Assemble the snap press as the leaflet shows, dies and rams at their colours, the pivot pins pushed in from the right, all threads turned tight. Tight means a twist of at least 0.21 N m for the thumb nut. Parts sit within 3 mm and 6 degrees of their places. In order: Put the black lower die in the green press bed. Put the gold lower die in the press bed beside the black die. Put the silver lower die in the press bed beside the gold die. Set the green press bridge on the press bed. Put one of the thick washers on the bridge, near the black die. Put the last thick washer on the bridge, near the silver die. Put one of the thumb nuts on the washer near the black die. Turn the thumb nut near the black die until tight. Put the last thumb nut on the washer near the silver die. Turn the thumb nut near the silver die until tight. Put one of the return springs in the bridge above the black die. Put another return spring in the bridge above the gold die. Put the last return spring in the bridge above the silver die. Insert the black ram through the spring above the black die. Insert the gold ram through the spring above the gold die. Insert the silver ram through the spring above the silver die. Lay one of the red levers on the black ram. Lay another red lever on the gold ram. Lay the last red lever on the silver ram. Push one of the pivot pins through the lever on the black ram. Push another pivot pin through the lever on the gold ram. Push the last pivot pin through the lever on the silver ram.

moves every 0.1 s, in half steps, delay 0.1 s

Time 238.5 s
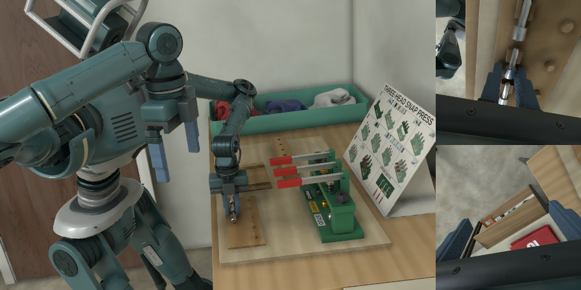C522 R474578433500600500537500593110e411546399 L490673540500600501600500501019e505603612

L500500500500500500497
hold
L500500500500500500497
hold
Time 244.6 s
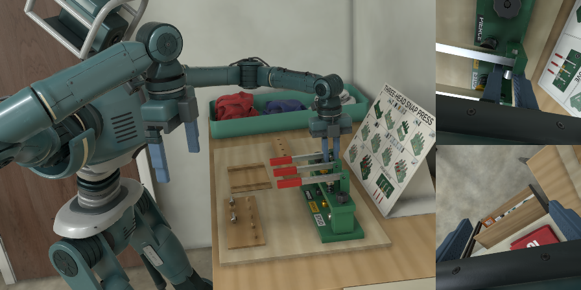C522 R473578433500600500537500593110e411546399 L564641549501600499600500505026e514585604

hold
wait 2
L499490498
L498476496
L484454494
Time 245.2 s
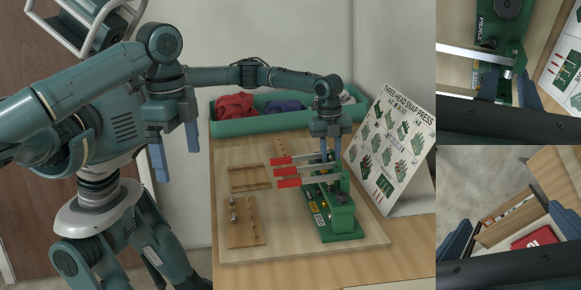C522 R474578433500600500537500593110e411546399 L564641549500600500600500505026e514585604

L466442493
L436458485e492480526
L410486475
L397502472501500502500
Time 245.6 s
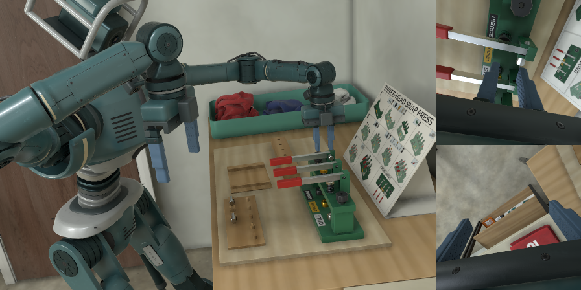C522 R474579433500600500537500593110e411546399 L557631547501600499600499505026e513581608

L396506470
L396506470
L396506470501500502500
L396512470
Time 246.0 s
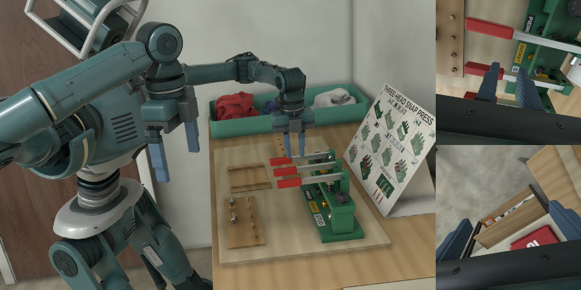C522 R474578433500600500537500593110e411546399 L536632541501600500600499505026e511582612

L396520470
L402534472501500502500e507512481
L407546474e507522473
L414558475e506534469
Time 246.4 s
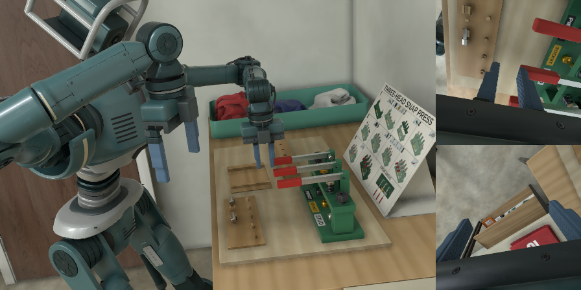C522 R474578433500600500537500593110e411546399 L512637534501600500600499505026e512586608

L421570476
L432574480
L439574482
L457568487
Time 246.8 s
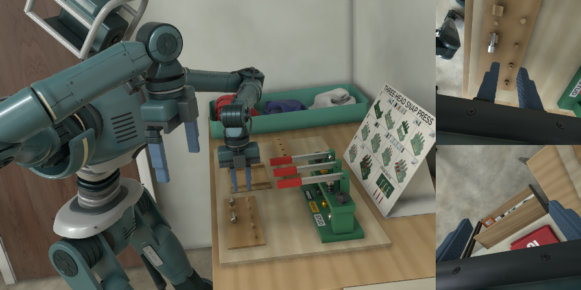C522 R474578433500600500537500593110e411546399 L497650530501600500600499505026e512594603

L473560493
L488546497
L495532498
L498516501
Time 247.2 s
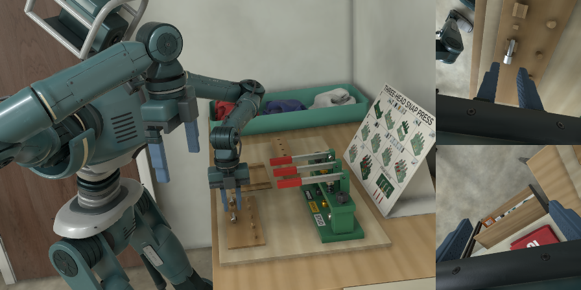C522 R474578433500600500537500593110e411546399 L491663528501600500600499505026e511602599

L500506500
hold
hold
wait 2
L498508501502502499500
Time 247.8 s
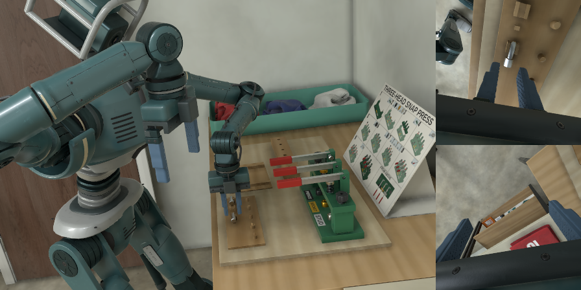C522 R474578433500600500537500593110e411546399 L490665528501600500600499505026e511603599

L498518501502504499500
L498528501
L500532500500502500500
L500528500
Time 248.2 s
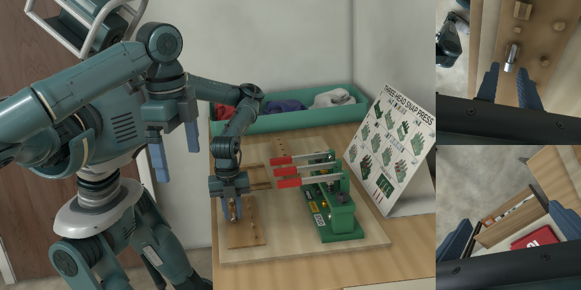C522 R474578433500600500537500593110e411546399 L490669528501600501600499503026e510604599

L499520498
L500510500
hold
hold
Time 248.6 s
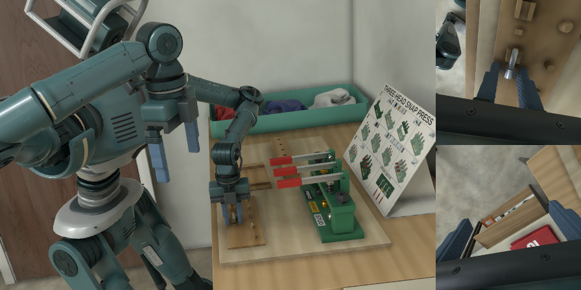C522 R474578433500600500537500593110e411546399 L490673528501600501600499502026e509606599

L500500500500500500497
hold
L500500500500500500497
hold
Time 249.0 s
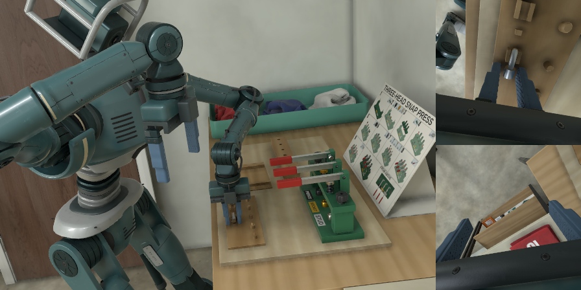C522 R474578433500600500537500593110e411546399 L490673528501600501600499502020e509606599

L500500500500500500497
hold
L500500500500500500497
hold
